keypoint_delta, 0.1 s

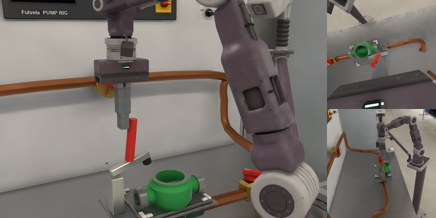R -92 215 719, -1 100 0, -88 -1 -48, 0. Camera 1370, 0 25 97, 100 0 0

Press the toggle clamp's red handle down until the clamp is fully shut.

R518508511502500500502500500
